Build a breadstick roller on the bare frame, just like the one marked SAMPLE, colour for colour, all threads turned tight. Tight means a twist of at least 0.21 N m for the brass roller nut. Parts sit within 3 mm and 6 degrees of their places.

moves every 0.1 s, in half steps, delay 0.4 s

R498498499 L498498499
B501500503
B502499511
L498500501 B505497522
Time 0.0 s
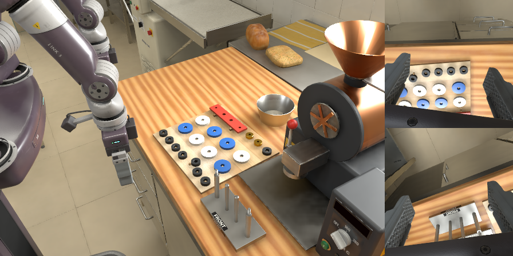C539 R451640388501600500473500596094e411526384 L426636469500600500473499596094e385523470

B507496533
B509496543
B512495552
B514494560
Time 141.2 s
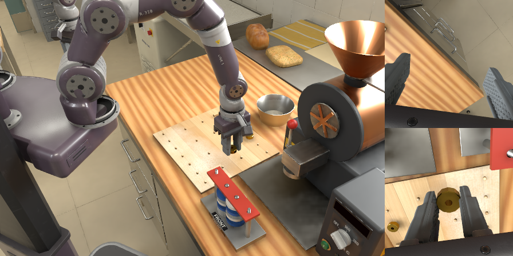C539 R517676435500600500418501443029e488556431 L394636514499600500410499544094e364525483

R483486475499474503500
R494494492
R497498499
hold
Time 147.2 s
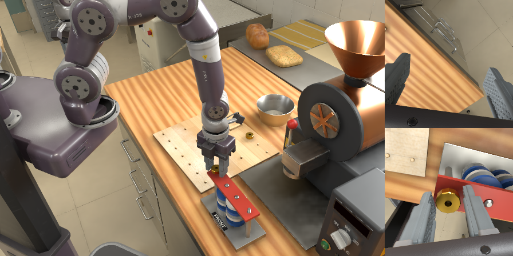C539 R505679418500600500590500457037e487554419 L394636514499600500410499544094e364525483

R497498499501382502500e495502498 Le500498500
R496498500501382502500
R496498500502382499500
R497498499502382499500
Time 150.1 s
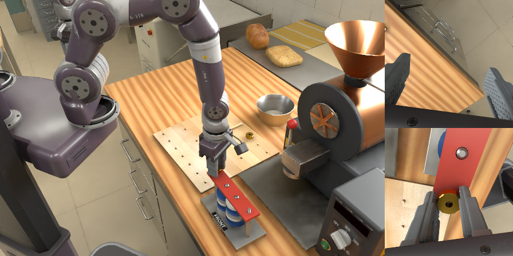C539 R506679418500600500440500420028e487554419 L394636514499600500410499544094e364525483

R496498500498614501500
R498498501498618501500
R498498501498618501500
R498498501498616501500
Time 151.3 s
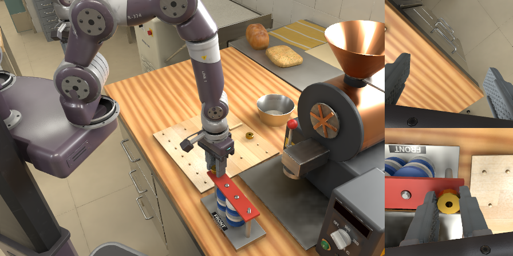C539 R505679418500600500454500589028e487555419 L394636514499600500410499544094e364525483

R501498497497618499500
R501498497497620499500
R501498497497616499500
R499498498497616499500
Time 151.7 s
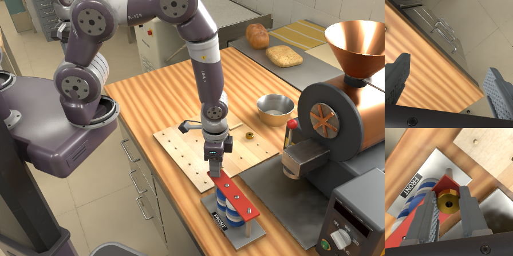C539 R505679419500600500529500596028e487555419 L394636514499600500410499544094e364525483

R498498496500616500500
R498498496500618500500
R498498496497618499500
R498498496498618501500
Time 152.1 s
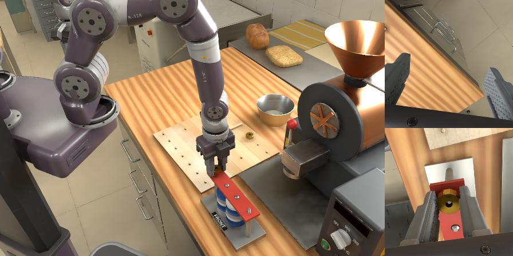C539 R505679419500600500596500527028e487555419 L394636514499600500410499544094e364525483

R496498497498618501500
R496498497498610501500
R496498497498570501500
hold
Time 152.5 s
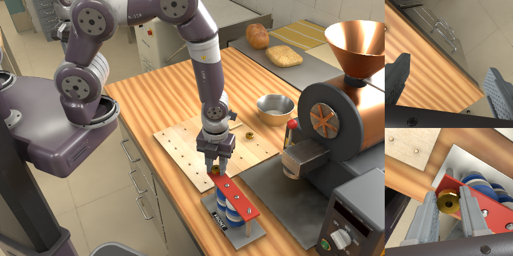C539 R506679419500600500582500443028e487555419 L394636514499600500410499544094e364525483

hold
hold
R496498497500500500510
R496498497500500500509
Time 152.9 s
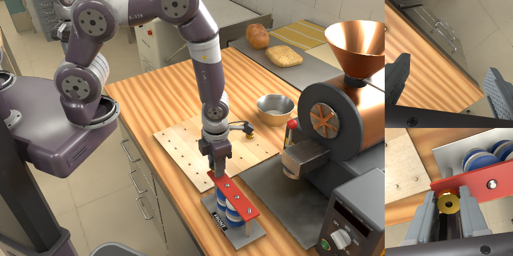C539 R506679419500600500532500405028e487555419 L394636514499600500410499544094e364525483

hold
hold
R496498502500474500500
R498498501500428500500
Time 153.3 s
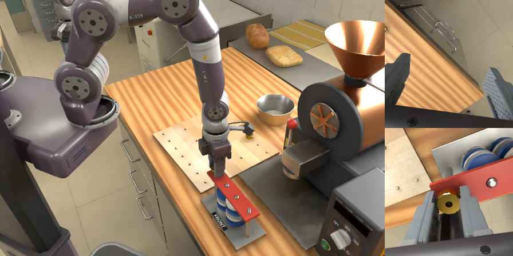C539 R506679418500600501532501405038e487555419 L394636514499600500410499544094e365525483

R498498501500394500500
R497498499500384500500
R496498500502386499500
R496498500502386499500
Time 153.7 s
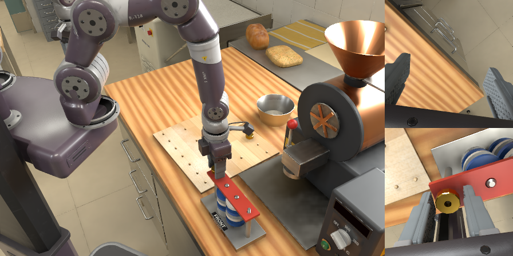C539 R505679418500600500545500411037e487555419 L394636514499600500410499544094e364525483

R497498499502384499500
R497498499500384500500
R497498499500384500500
R498496501500386500500
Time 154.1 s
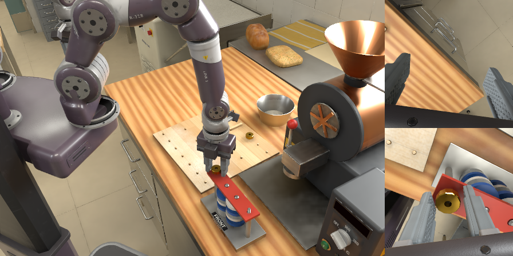C539 R505679419500600500597500476037e487555419 L394636514499600500410499544094e364525483

R498498501502386499500e493502499 Le501500502
R497498499503384501500
R497498499500386500500
R497498499500384500500
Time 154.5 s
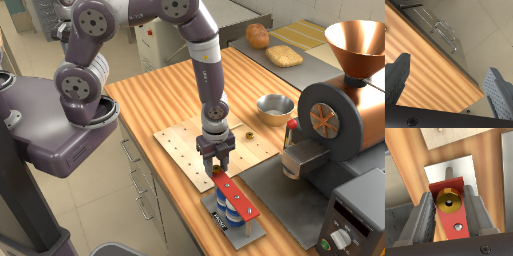C539 R505679418500600500581500559037e487554419 L394636514499600500410499544094e364525483

R497498499500384500500
R497498499500384500500
R498498501500384500500
R498498501500386500500
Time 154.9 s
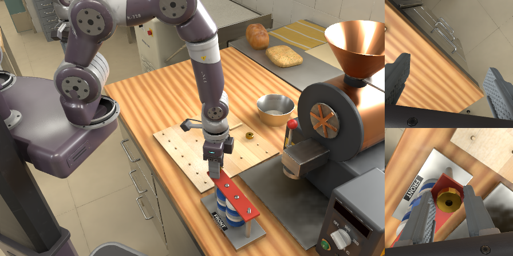C539 R505679418500600500517500598037e486555419 L394636514499600500410499544094e365525483

R497498499500384500500
R497498499502384499500
R497498499502386499500
R496498500500384500500
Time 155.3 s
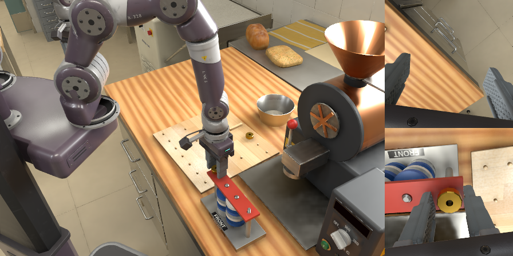C539 R506679419500600500428500569037e487555419 L394636514499600500410499544094e365525483

R496496500500382500500
R497496499500386500500
R497498499500410500500
R498500501502458499500
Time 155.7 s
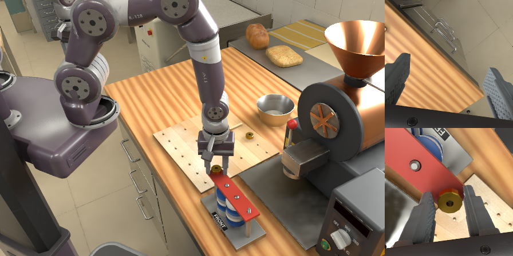C539 R506679418500600500401500489037e487555419 L394636514499600500410499544094e365525483

R498498501502490499500
hold
hold
R497498499500500500463
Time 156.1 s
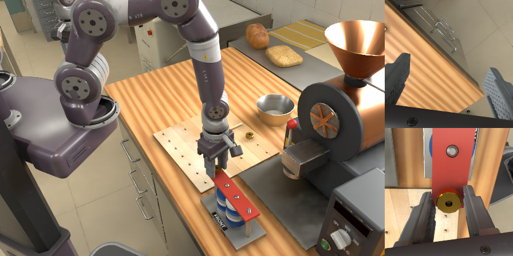C539 R505679418500600500433500426037e487555419 L394636514499600500410499544094e365525483

hold
hold
hold
R499498498499526498500
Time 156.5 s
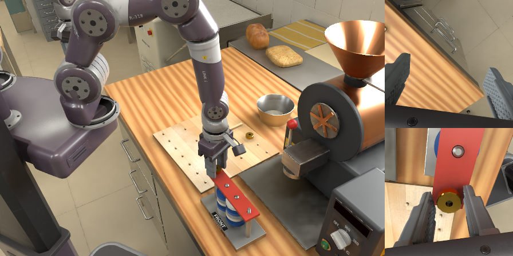C539 R505679418500600500434500425028e487554419 L394636514499600500410499544094e365525483

R499498498499572498500
R499498498498604501500
R499498498498616501500
R497498499498616501500
R497498499498616501500
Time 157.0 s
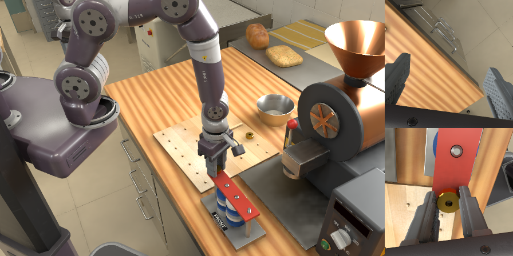C539 R505679419500600500424500436028e487554419 L394636514499600500410499544094e365525483

R497498499498616501500
R499498498498614501500
R499498498498618501500
R499498498500616500500
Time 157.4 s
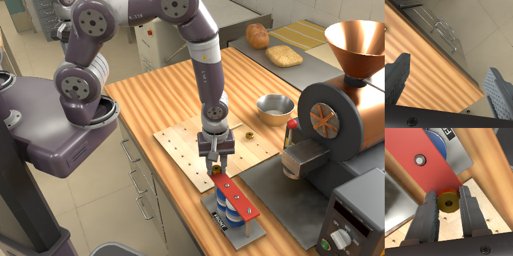C539 R505679419500600500401500516028e487555419 L394636514499600500410499544094e365525483

R500498500500616500500
R499498498498614501500e495502503 Le501500502
R499498498497616499500
R499498498497618499500
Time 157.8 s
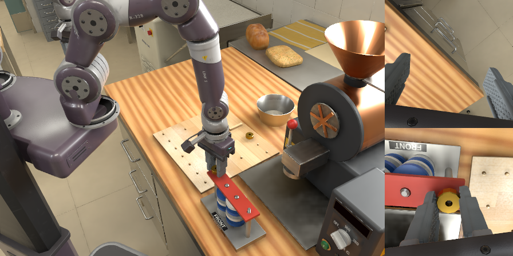C539 R505679418500600500449500586028e487555419 L394636514499600500410499544094e365525483

R499498498499616498500
R499498498500614500500
R499498498498616501500
R499498498497616499500
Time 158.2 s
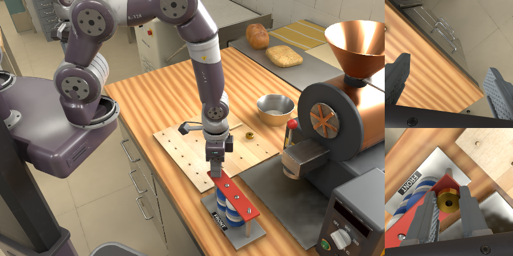C539 R505679419500600500533500594029e487555419 L394636514499600500410499544094e365525483

R499498498497616499500
R499498498498614501500
R499498498500616500500
R499498498500616500500
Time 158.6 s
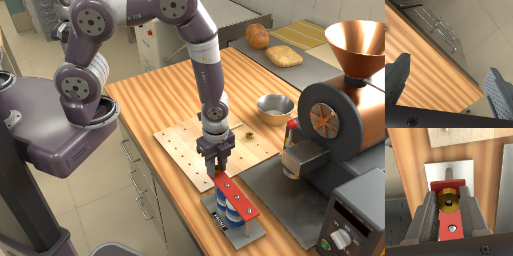C539 R505679419500600500594500535029e487555419 L394636514499600500410499544094e365525483

R499498498498614501500
R499498498498616501500
R499498498498592501500
R499498498499542498500
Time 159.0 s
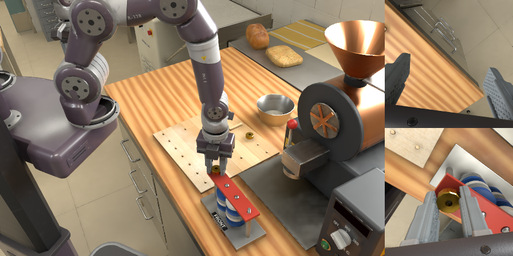C539 R505679419500600500587500451028e487555419 L394636514499600500410499544094e365525483

R499498498499510498500
hold
hold
R499498498500498500510
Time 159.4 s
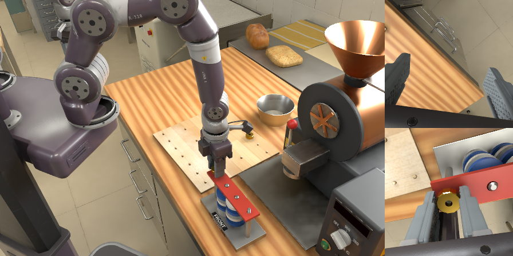C539 R505679419500600500533500406028e487555419 L394636514499600500410499544094e365525483

R499498498500498500509
hold
hold
R496498500500474500500
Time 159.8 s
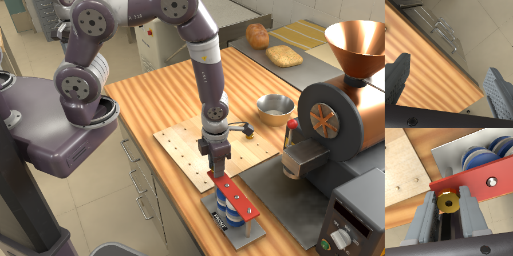C539 R505679419500600500531500405028e487555419 L394636514499600500410499544094e365525483

R496498500500428500500
R496498500500396500500
R498498501502384499500
R498498501502386499500
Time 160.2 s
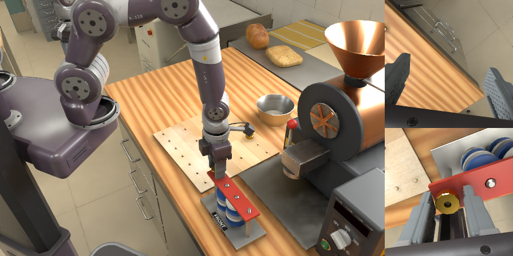C539 R506679418500600500532500405037e487555419 L394636514499600500410499544094e365525483

R497498499500384500500
R497498499500386500500
R497498499502384499500
R496498500502384499500
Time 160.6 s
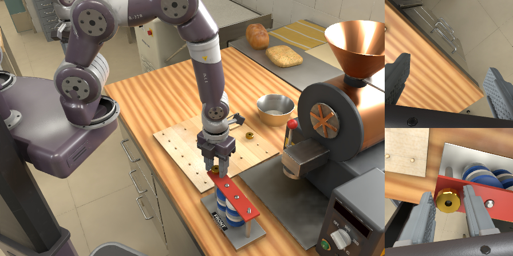C539 R506679418500600500590500456037e487555419 L394636514499600500410499544094e365525483

R497498499500384500500
R497498499500384500500
R498498501500384500500
R498498501500384500500
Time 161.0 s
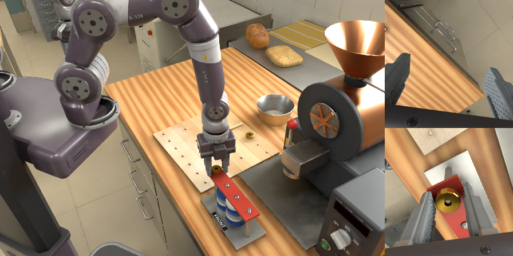C539 R506679418500600500595500530037e487555419 L394636514499600500410499544094e365525483

R497498499501384502500
R497498499501386502500e495502498 Le501500502
R496498500502384499500
R496498500502384499500
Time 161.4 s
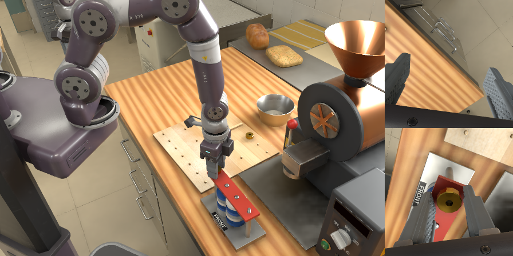C539 R506679418501600500527500596037e487555419 L394636514499600500410499544094e365525483

R497498499500382500500
R499498498500382500500
R500498500500384500500
R498498501502386499500
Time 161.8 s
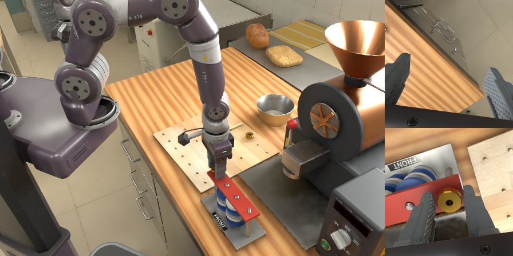C539 R505679418500600500454500589037e487555419 L394636514499600500410499544094e365525483

R496498500502384499500
R495498498500386500500
R497498499500386500500
R498498501502410499500
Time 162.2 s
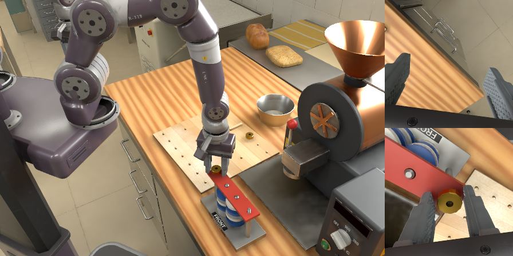C539 R506679418500600500401500510037e487555419 L394636514499600500410499544094e365525483

R497498499502458499500
R497498499500490500500
hold
hold
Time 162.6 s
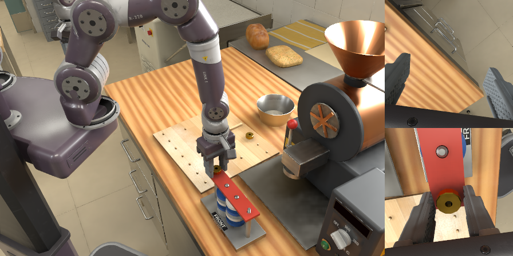C539 R505679418500600500421500439037e487555419 L394636514499600500410499544094e365525483

hold
R497498499499500498463
hold
hold
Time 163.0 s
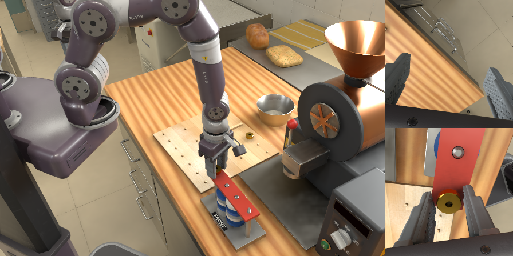C539 R505679418500600500434500425037e487555419 L394636514499600500410499544094e365525483

hold
R497498499500526500500
R497498499500574500500
R497498499500606500500
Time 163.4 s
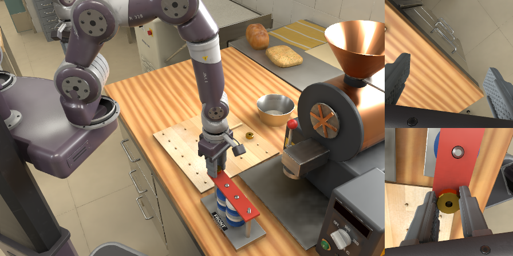C539 R505679418500600500434500425028e487555419 L394636514499600500410499544094e365525483

R497498499500612500500
R498498501500616500500
R498498501498616501500
R498498501498616501500
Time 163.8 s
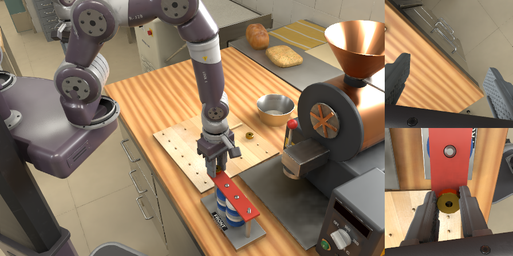C539 R505679418500600500412500453028e487555419 L394636514499600500410499544094e365525483

R498498501498616501500
R498498501500616500500
R500498500500616500500
R500498500499618498500
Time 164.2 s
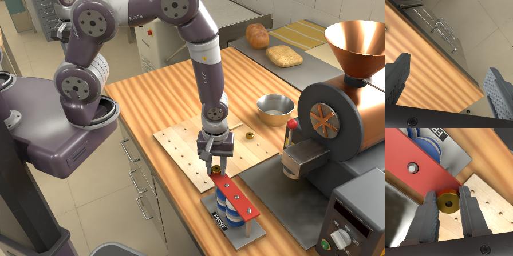C539 R505679418500600500407500537028e487555419 L394636514499600500410499544094e365525483

R500498500497616499500
R499498498498616501500
R499498498500614500500
R499498498499616498500
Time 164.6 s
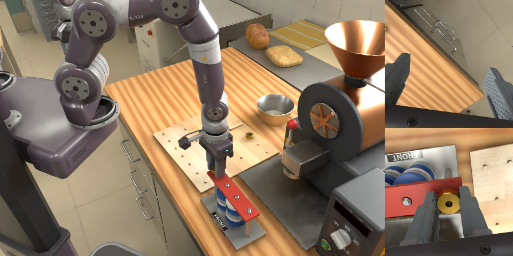C539 R505680418500600500468500595028e487555419 L394636514499600500410499544094e365525483

R499498498497616499500
R499498498498618501500
R499498498498616501500
R499498498498614501500
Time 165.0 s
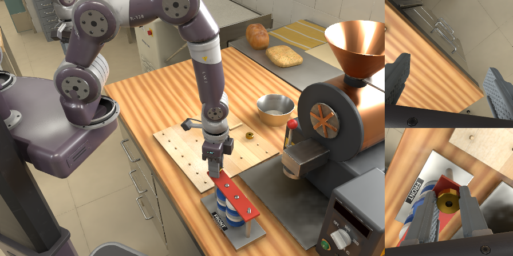C539 R505680419500600500552500586028e488555419 L394636514499600500410499544094e365525483

R499498498498616501500e492502502 Le501500502
R499498498498616501500
R499498498497618499500
R497498499497616499500
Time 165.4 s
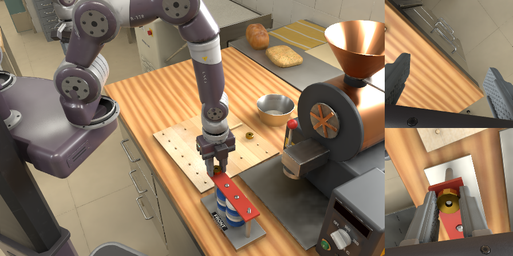C539 R505680419500600500597500525028e488555419 L394636514499600500410499544094e365525483

R497498499500616500500
R497498499500590500500
R497498499500542500500
hold
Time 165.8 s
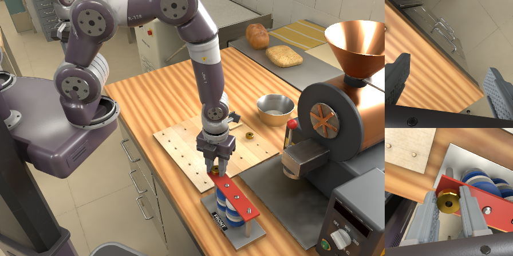C539 R505680419500600500575500433028e487555419 L394636514499600500410499544094e365524483

hold
R497498499500500500510
R497498499500500500509
hold
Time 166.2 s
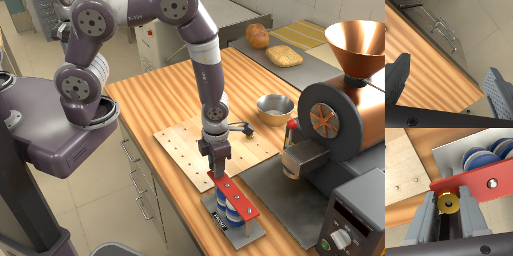C539 R505680419500600500532500405028e487555419 L394636514499600500410499544094e365524483

hold
R497498499500492500500
R497498499500452500500
R497498499500408500500
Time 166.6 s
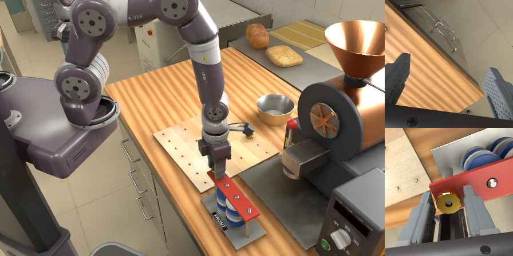C539 R505680418500600500532500405037e487555419 L394636514499600500410499544094e365524483

R497498499500388500500
R496498500502384499500
R496498502502384499500
R498498501500386500500
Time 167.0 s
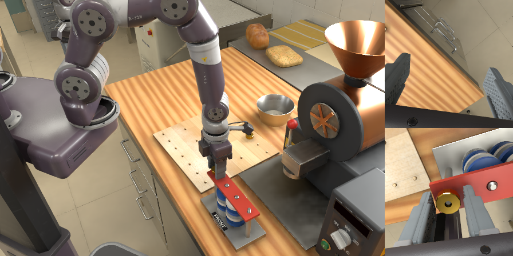C539 R506680418500600500554500416037e487555419 L394636514499600500410499544094e365524483

R497498499500386500500
R497498499502384499500
R497498499502384499500
R497498499500384500500
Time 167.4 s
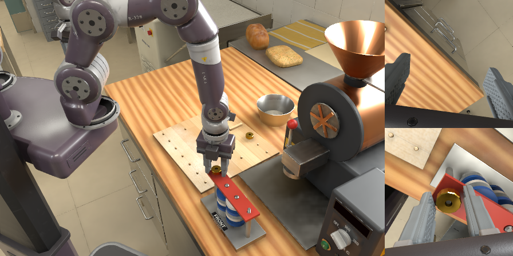C539 R505680419500600500599500487037e487555419 L394636514499600500410499544094e365524483

R497496499500384500500
R497496499500384500500
R497498499500382500500
R496500502501384502500
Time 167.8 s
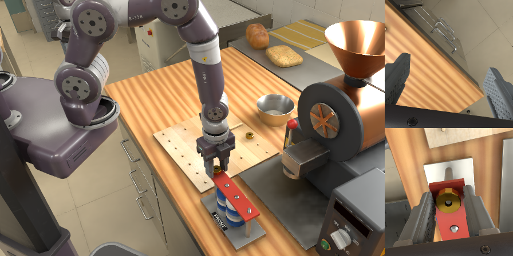C539 R505680418500600500574500567037e487555419 L394636514499600500410499544094e365524483

R496498502501384502500
R497498499502384499500
R497498499502386499500
R497498499500386500500
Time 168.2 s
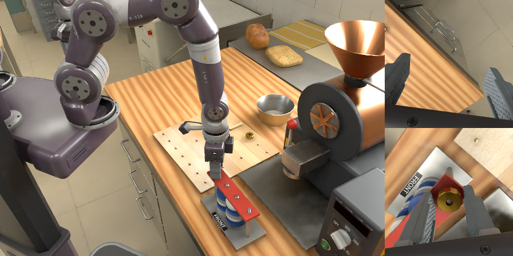C539 R506680418500600500506500600037e487555419 L394636514499600500410499544094e365524483

R497498499500384500500
R497498499500384500500
R497498499502386499500
R498498501502384499500
